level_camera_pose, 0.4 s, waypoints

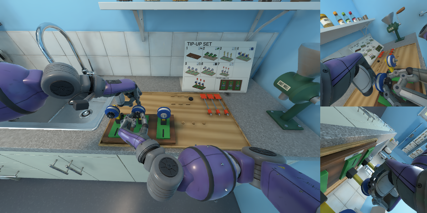R -85 302 260, 3 -2 100, -98 20 3, 19, tips 14 29 124, 23 63 125, 6 63 125, -10 40 60. L -88 280 305, 32 94 14, -74 33 -59, 0, tips 21 -44 80, 17 -50 125, 6 -44 74, -10 -40 66. Base. Head 2 44. Camera 424, 0 69 72, 100 0 0
R479575315503498600402520503019t500500500i500500500m500500500r500500500 L478570326532594514426533441000t500500500i500500500m500500500r500500500 B500500500 E500500

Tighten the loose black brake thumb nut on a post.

R479576315502497600420440500005t502507499i499498500m500496499r500501497 L478571326532594512425533442000i499495500m500500501 E499500
